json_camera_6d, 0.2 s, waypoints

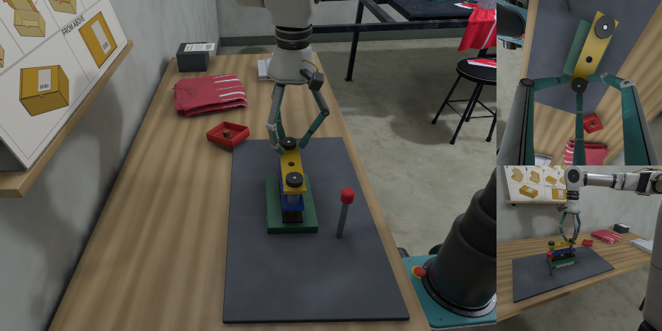R 83 -47 680, 4 76 64, -99 -6 13, 39, tips 0 -26 199, 23 13 200, -22 14 200. Camera 542, -4 -77 -64
{"arm": {"position": [0.083, -0.047, 0.680], "rotation": [-0.138, 0.642, -0.754, -0.989, -0.056, 0.134], "gripper": 0.039, "thumb": [0.000, -0.026, 0.199], "index": [0.023, 0.013, 0.200], "middle": [-0.022, 0.014, 0.200]}}

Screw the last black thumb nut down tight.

{"arm": {"position": [0.082, -0.047, 0.679], "rotation": [0.537, 0.527, -0.659, -0.842, 0.373, -0.389], "gripper": 0.031, "thumb": [0.000, -0.021, 0.200], "index": [0.018, 0.010, 0.200], "middle": [-0.017, 0.010, 0.200]}}
